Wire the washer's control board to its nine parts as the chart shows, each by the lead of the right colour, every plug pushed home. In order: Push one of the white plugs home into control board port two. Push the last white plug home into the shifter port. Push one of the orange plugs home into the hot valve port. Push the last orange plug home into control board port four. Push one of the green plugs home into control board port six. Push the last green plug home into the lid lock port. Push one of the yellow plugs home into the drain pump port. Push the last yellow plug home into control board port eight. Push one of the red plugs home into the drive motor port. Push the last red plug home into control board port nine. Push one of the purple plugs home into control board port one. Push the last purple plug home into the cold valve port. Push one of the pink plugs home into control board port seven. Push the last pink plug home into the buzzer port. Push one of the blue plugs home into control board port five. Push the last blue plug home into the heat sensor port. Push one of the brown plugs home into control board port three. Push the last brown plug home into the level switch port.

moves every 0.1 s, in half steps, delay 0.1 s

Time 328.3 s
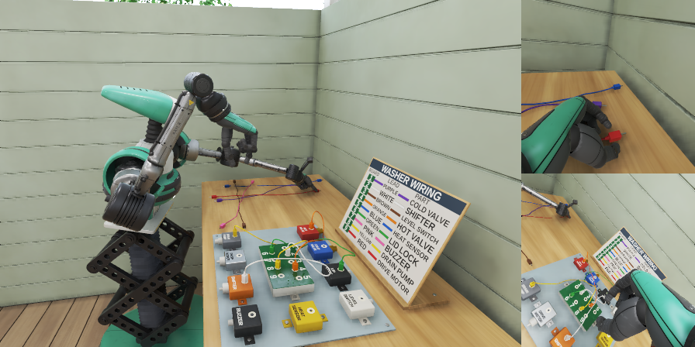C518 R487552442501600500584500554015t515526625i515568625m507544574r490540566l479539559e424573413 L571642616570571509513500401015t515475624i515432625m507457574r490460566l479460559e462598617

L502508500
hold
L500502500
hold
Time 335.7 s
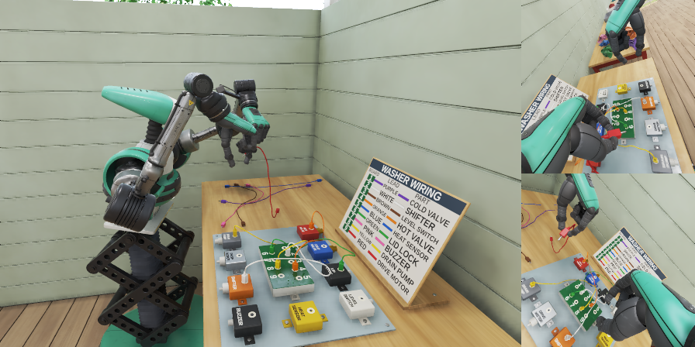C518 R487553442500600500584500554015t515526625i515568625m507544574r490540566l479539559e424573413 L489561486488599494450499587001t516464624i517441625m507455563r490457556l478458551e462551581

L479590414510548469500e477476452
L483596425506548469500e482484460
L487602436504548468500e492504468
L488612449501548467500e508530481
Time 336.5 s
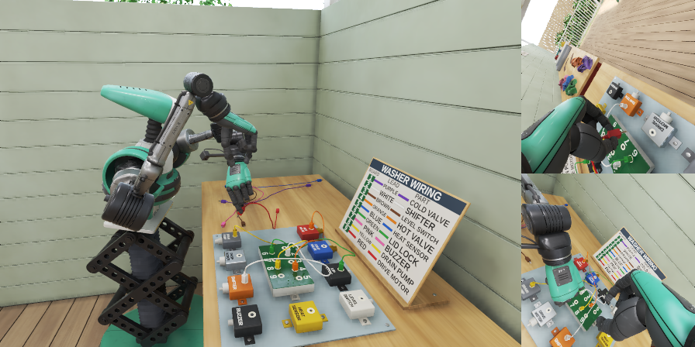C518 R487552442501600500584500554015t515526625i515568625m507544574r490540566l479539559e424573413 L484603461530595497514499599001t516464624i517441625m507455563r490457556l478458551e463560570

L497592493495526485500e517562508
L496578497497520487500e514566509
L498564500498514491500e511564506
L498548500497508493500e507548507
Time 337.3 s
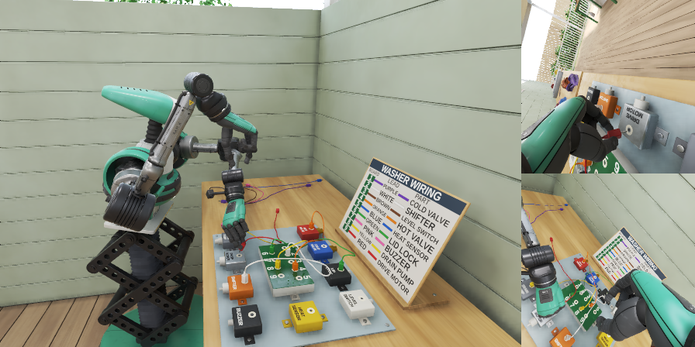C518 R487552442501600500584500554015t515526625i515568625m507544574r490540566l479539559e424573413 L484627459540591487533500595001t516464624i517441625m507455563r490457556l478458551e466577572

hold
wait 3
L500500500
L498502500
L500504498
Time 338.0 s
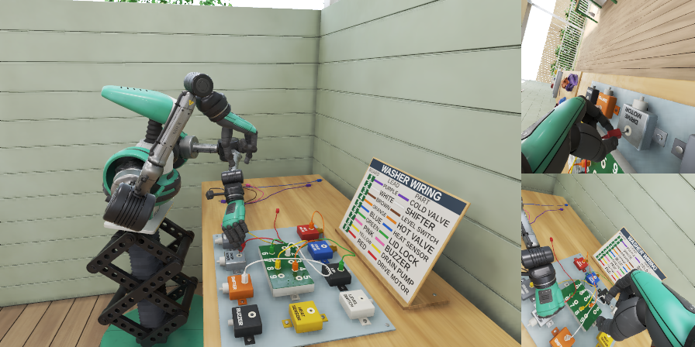C518 R487552442501600500584500554015t515526625i515568625m507544574r490540566l479539559e424573413 L484627459540591487532500595001t516464624i517441625m507455563r490457556l478458551e466577572

L503506496e499518496
L505508495e499524496
L503508495e498524498
L501506496
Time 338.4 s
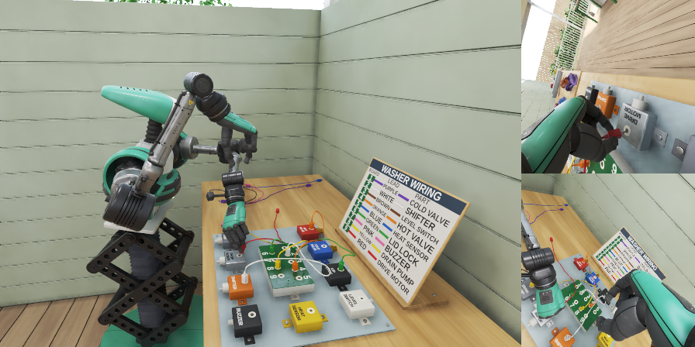C518 R487552442501600500584500554015t515526625i515568625m507544574r490540566l479539559e424573413 L484629458540591487532500595001t516464624i517441625m507455563r490457556l478458551e466581571

L500504500
L495502503
L491500506
L488500508
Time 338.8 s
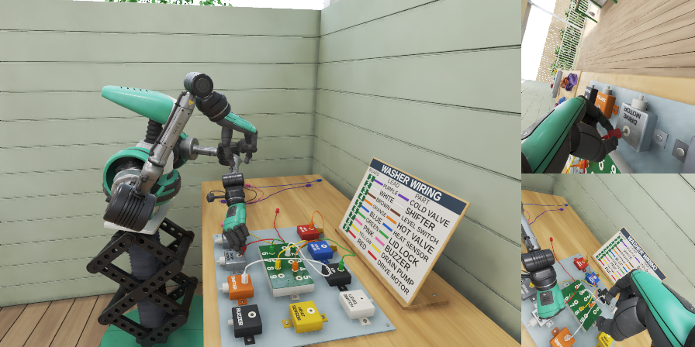C518 R487552442501600500584500554015t515526625i515568625m507544574r490540566l479539559e424573413 L484629458540591486532500595001t516464624i516441625m507455563r490457556l478458551e466581571

L488500508
L489500506t503485495
L487502505
hold
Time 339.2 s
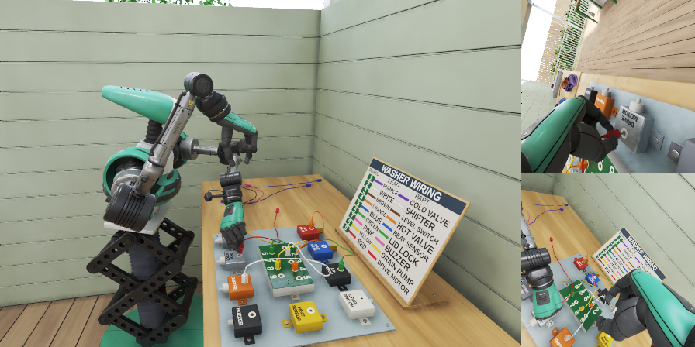C518 R487553442501600500584500554015t515526625i515568625m507544574r490540566l479539559e424573413 L482629459540591486532500595001t516464624i516441625m507455563r490457556l478458551e466581572

hold
hold
Lt503483494i502517493
Li502518493
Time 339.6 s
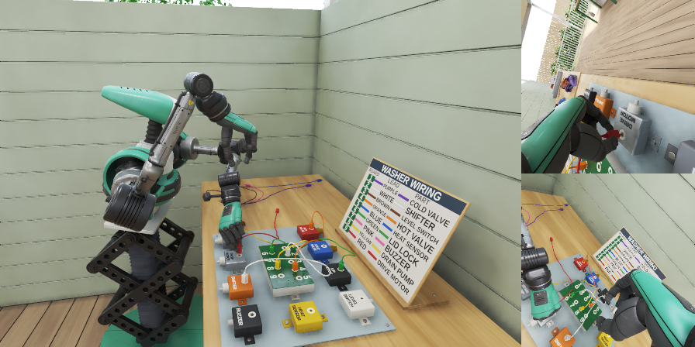C518 R487552442501600500584500554015t515526625i515568625m507544574r490540566l479539559e424573413 L481629460540591486532500595001t516464624i516441625m507455563r490457556l478458551e466581573

L500502500t503482493i503518493
L500504500
L500506502
L500508502
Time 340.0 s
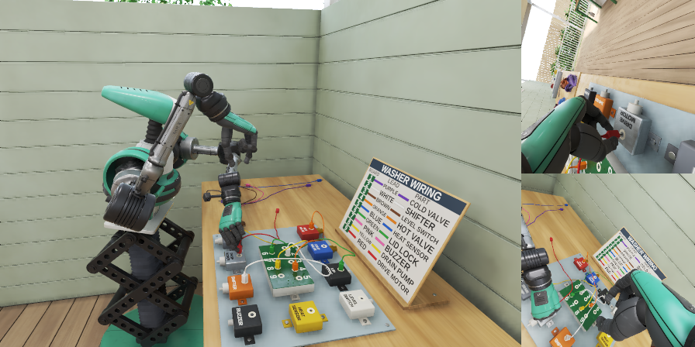C518 R487552442501600500584500554015t515526625i515568625m507544574r490540566l479539559e424573413 L481629460540591486532500595001t516464624i516441625m507455563r490457556l478458551e466581573

L500508502
L500510502
L500510502
L502508502
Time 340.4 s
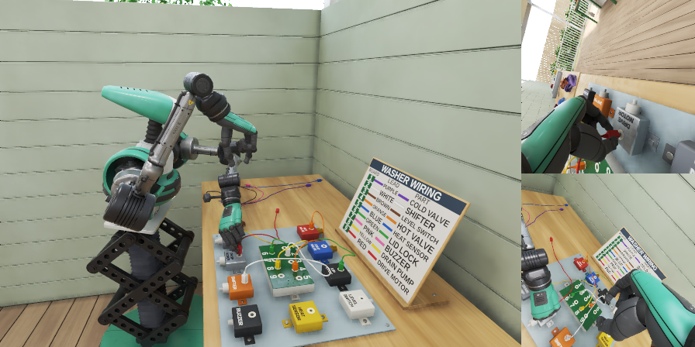C518 R487552442501600500584500554015t515526625i515568625m507544574r490540566l479539559e424573413 L481630460540591486532500595001t516464624i516441625m507455563r490457556l478458551e466582573

hold
L502506500
hold
hold
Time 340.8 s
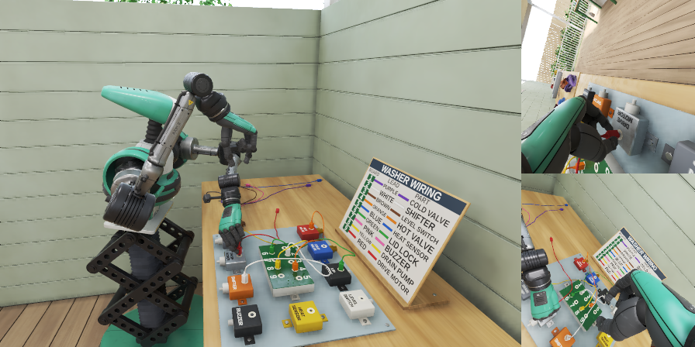C518 R487552442501600500584500554015t515526625i515568625m507544574r490540566l479539559e424573413 L481631460540591486532500595001t516464624i516441625m507455563r490457556l478458551e466582573

hold
L504502501505500515500t501491497i501509497
L504498499510500529500t500501500i500501500
L506498499513500535500i500499500
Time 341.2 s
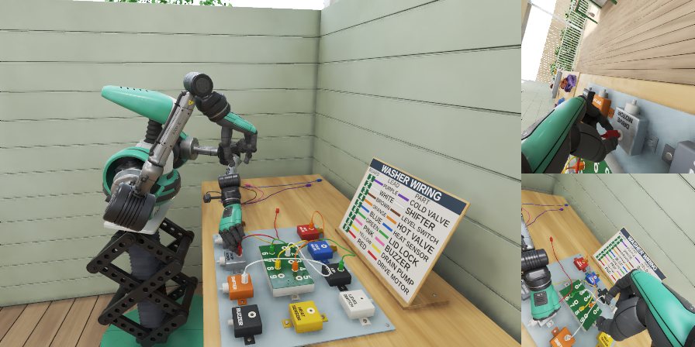C518 R487552442501600500584500554015t515526625i515568625m507544574r490540566l479539559e424573413 L481631460534593488532500595002t516464624i516440625m507455563r490457556l478458551e466583571

L504494499512500533500t500502500i500499500
L504476499506500522500t500502500i500498500
L500460498t500503500i500498500e496472489
L500466500
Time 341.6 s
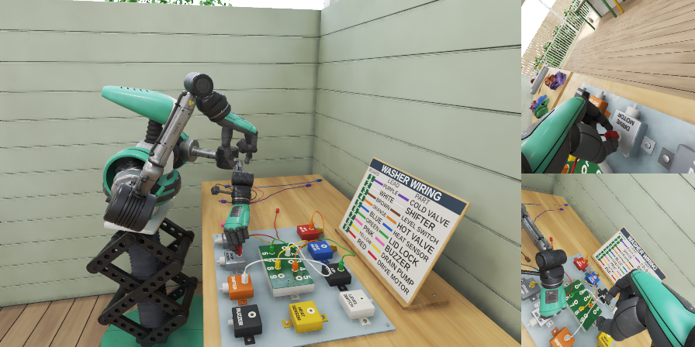C518 R487553442501600500584500554015t515526625i515568625m507544574r490540566l479539559e424573413 L481628460516599494533500595006t515467624i516438625m507455563r490457556l478458551e464583566

Lt500503500m500501503r500502502l500501502
Lr500501504l500501503
Li500499500m500501507r500503505l501502506
Lt500501500r500501506l501501504
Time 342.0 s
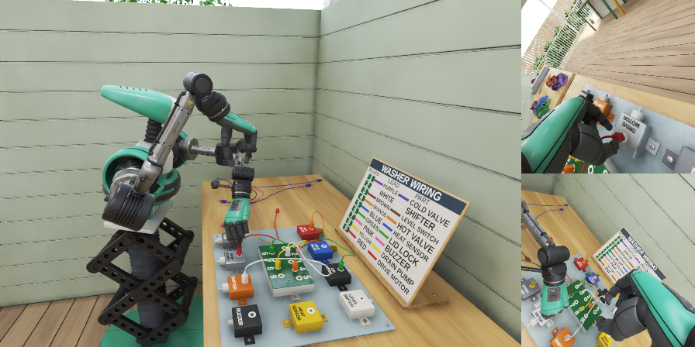C518 R487552442501600500584500554015t515526625i515568625m507544574r490540566l479539559e424573413 L481625460516599494533500595009t515470624i516436625m507456565r490459558l478459553e464581566

Lm499500503
Lt500498500i500503500m499500505r500500505l500501504
L502498502498500500500t500496500i500505500
L502498502496502501500
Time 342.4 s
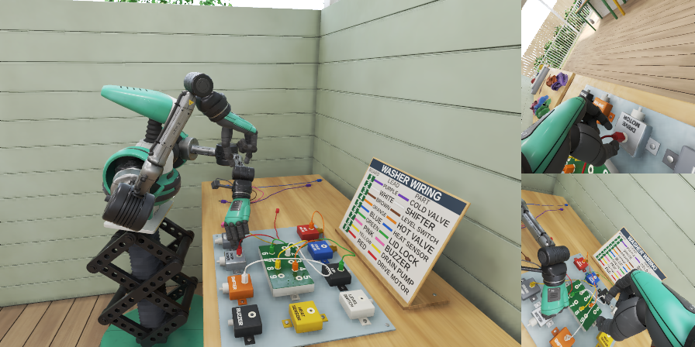C518 R487552442501600500584500554015t515526625i515568625m507544574r490540566l479539559e424573413 L481625460516598494533500595008t515470624i516437626m506456572r490460564l478461558e464581566

L502498502493502503500t500497500i500505500
L502500500491502502500t500497500i501505500
L502500500491500502500t500497500l501500500
L500500500493502503500t499497500i500502500
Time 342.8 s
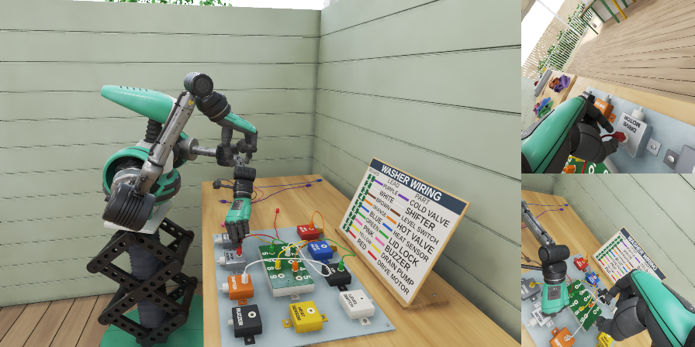C518 R487552442501600500584500554015t515526625i515568625m507544574r490540566l479539559e424573413 L482625460515598489534505594001t515465624i516443626m506456574r490460566l478461560e465583569

L500502502t500499500i500503499
L500504502498500502500t500493498i501509497m500500498r500500498l500500498
L500508500t500501500i500501500m500500501r500500501l500499500
L502512500t501496499i501504499m500500499r500500499l500500499
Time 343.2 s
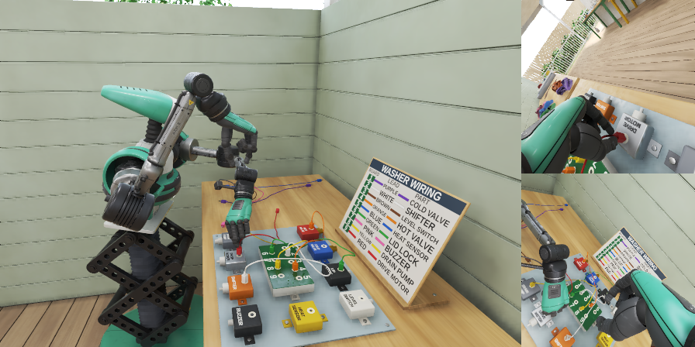C518 R487552442501600500584500554015t515526625i515568625m507544574r490540566l479539559e424573413 L481625460514598486534508594000t515462623i517447625m506456573r490460565l479461559e465584570

L502518502t501496499i501505499m500500498r500499498l500499498
L502520502t501494499i501506498r500500497
L502526502t501494498i501507497m500500497r500500497l501500497
L504532503i501506498m500500497r500500497l501499498
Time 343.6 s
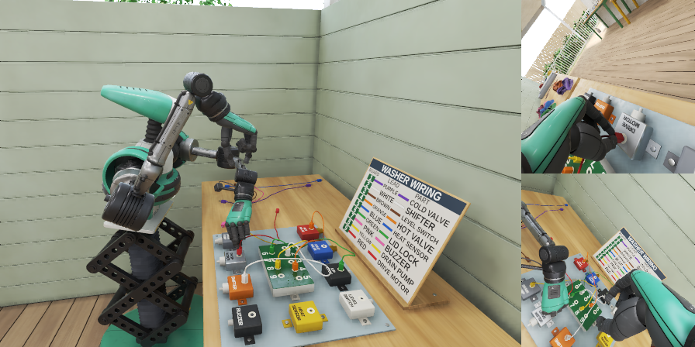C518 R487552442501600500584499554015t515526625i515568625m507544574r490540566l479539559e424573413 L481627460514598485534509594000t515462624i517447625m506456571r490460563l479460557e465586570

L505532503t501496499i501504499m500500497l500499498
Lm500500497r500500497l500500498
L505526505t501495499i501506498m500500497r500499497l500500498
Lt501496499i501505498m500500497
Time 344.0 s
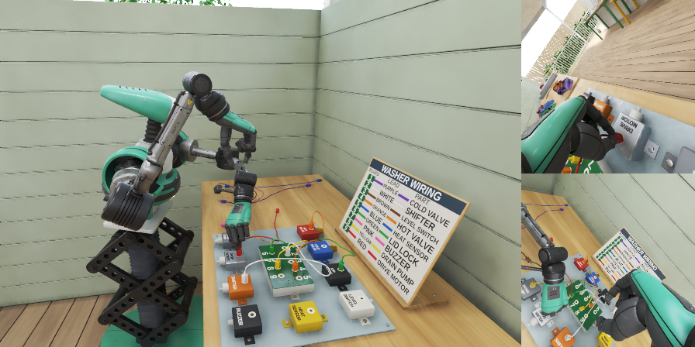C518 R487552442501600500584499554015t515526625i515568625m507544574r490540566l479539559e424573413 L481628460514598485534510594000t515461623i517447625m506456568r490460560l479460554e465587570

Lt500498500i500504499
Lm501500500
Lm500500501r500500501l500500501
L505526503t501499500
Lt501500500i501503499m500500502r500500502
L504518503504500499500t501501500i500502499l500500501
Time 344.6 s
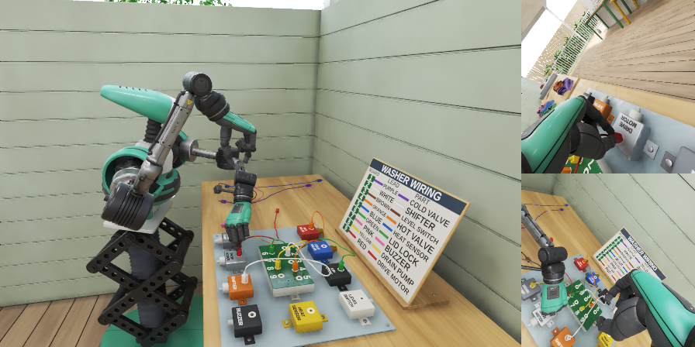C518 R487552442501600500584499554015t515526625i515568625m507544574r490540566l479539559e424573413 L481628460514598485534510594000t514460623i516446625m506456567r490459560l478459554e465587570

L502502500t501506501i500495500m500501503r500500502l500500502
L500492500507500497500t501512501i499489500m500500505r500502503l500500503
L498486500507500497500t501513501i499487500m500500505r500502504l501501505e500476492
L494470501507500497500t500510500i499489500m500500504l501502503e500468492
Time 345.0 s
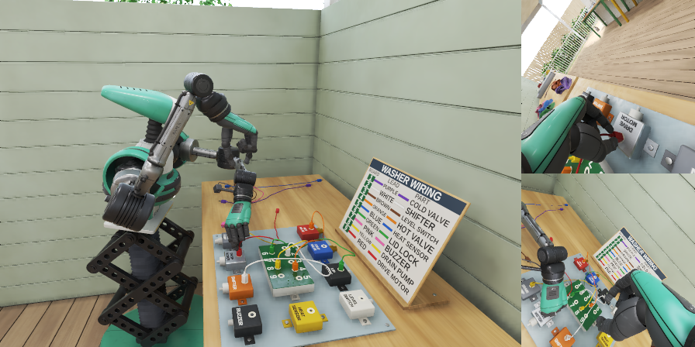C518 R487553442501600500584500554015t515526625i515568625m507544574r490540566l479539559e424573413 L481627460515598488534506594008t515470624i516437625m507456572r490460563l478460557e465584569

L489448502507500497500r500500502l500501502e499450494
L491430514507496497500i500498500r500499501e502436509
L495422534506490499500r500499501l500500501e505430526
R498504510500502502500 L506426560506482501500
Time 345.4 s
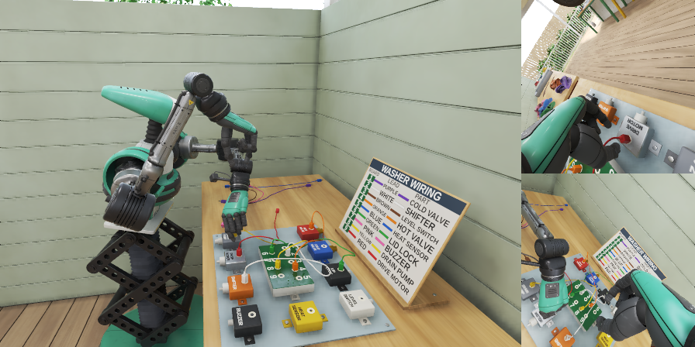C518 R487552442501600500584500554015t515526625i515568625m507544574r490540566l479539559e424573413 L480616463517598494531501595015t515475624i515432625m507457574r490460565l478461559e466573571

R494508527500506502500 L514434589504474503500
R489520553502512502500 L522448611502466502500
R483530582505520503500 L530452623500462502500
R478540606507526504500 L532454625500462502500
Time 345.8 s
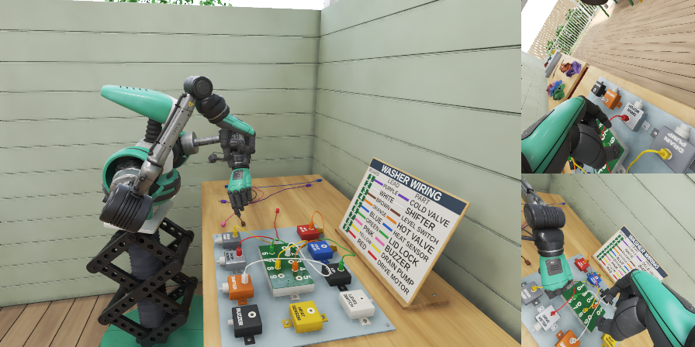C518 R485556451499600501588500547015t515526625i515568625m507544574r490540566l479539559e422574412 L484604484517598498510500599016t515475624i516432625m507457574r490460565l479461560e467564591

R475546620509528504500 L531454627501460504500
R474548625510528502500 L530454624501460504500
R474548627510530502500 L532456625501460504500
R481550625512530502500 L532456625502462502500e464482597
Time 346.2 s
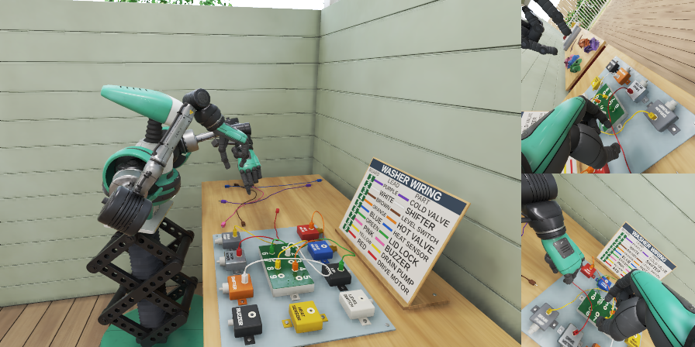C518 R480566476498600507596500528015t515526625i515568625m507544574r490540566l479539559e424575413 L490595509515599502482500598016t515475624i516432625m507457574r490460565l479461560e463560614

R489554622513526505500e560500527 L531456627502462502500e456480593
R502558621516522503500 L531456627499460504500e451488588
R517558618518520502500 L531454627499460504500e447488581
R527562616520516502500 L525456628499464504500
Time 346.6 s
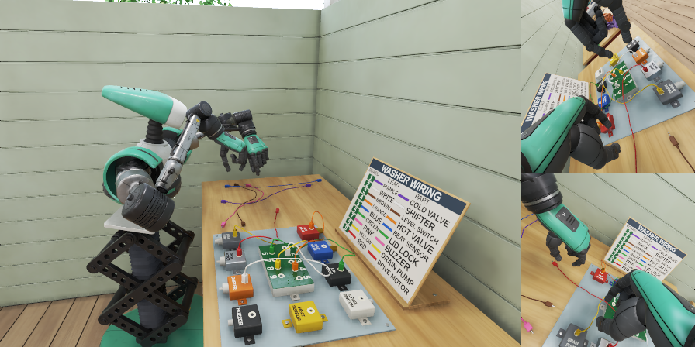C518 R479577501498599517599500512015t515526625i515568625m507544574r490540566l479539559e437576420 L496586534513599505456501590016t515475624i516432625m507457574r490460565l479461560e453558632

R534562613522514502500 L517456628501468504500
R539568606522514501500 L504456628499472504500
R546576593524516501500 L492456627499476504500
R558584577527514499500 L484456629499480504500e428510563
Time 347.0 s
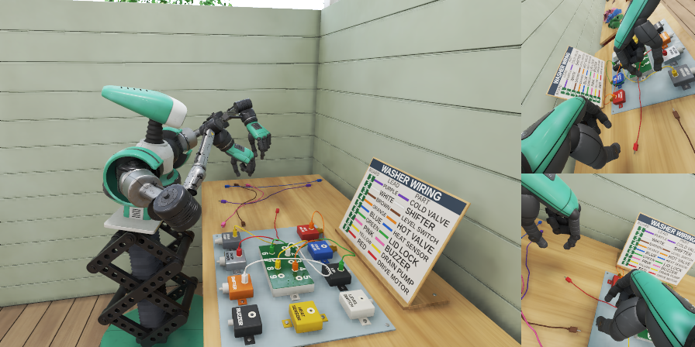C518 R487591523499595532600501502015t515526625i515568625m507544574r490540566l479539559e450583430 L497577560509599506439501579016t515475624i516432625m507457574r490460565l479461560e441559646

R570594557529514498500 L482454629497482505500e430510553
R579600541529512498500 L480454629497482505500e431514547
R583606533529512496500 L482456629497482505500e432516541
R583604531529512496500 L482454629497482505500
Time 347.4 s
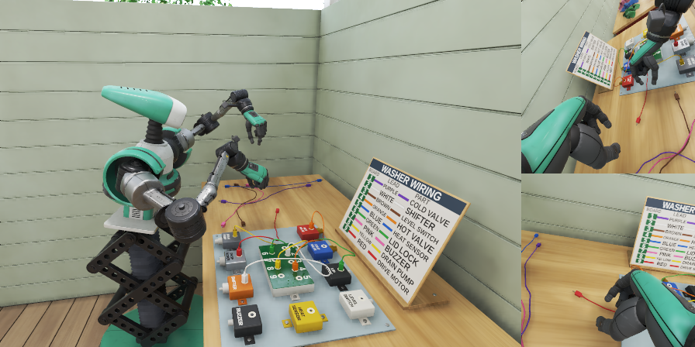C518 R502610534502587550600501494015t515526625i515568625m507544574r490540566l479539559e451595434 L493568586506600505429501571016t515475624i516432625m507457574r490460565l479461560e426562656

R575604532529514496500 L481456631497482505500
R563596531527512495500 L479456631497482505500
R545588532526510495500e488556520 L480456629497482504500
R527570528522508494500e489544516 L481456625497484504500
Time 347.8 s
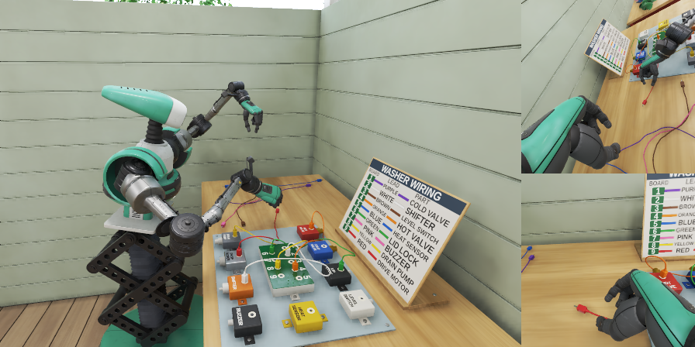C518 R514628542508576565599501487015t515526625i515568625m507544574r490540566l479539559e449608438 L489559611503600502421501561016t515475624i516432625m507457574r490460565l479461560e416565661

R512548519515506497500 L482458619497484504500
R506528509507504497500 L486466599499486504500e485498503
L489476573499490504500e487494502
L494486542
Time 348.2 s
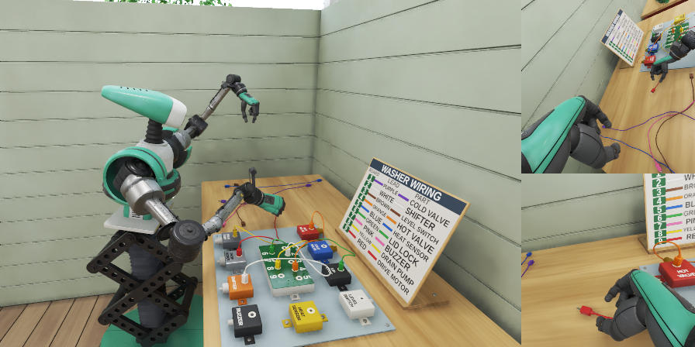C518 R516635546511571570599500485015t515526625i515568625m507544574r490540566l479539559e448612440 L486552631501600500415501553016t515475624i516432625m507457574r490460565l479461560e412565662

L498494518
hold
hold
hold
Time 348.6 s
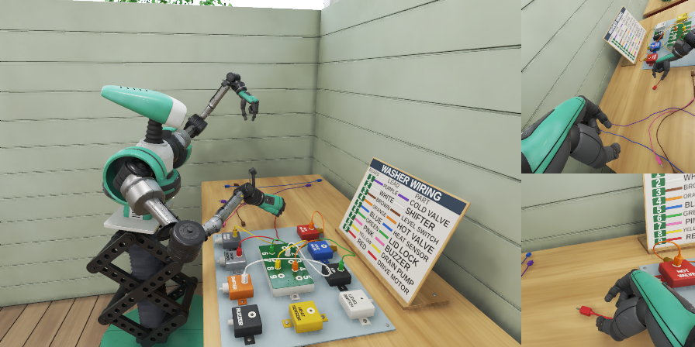C518 R516635546511571570599500484015t515526625i515568625m507544574r490540566l479539559e448612440 L486552634500600500415500553016t515475624i516432625m507457574r490460565l479461560e412565662

R499484494500502500500
R497464485500504500500
R495430473500506500500
R494408460500508500500
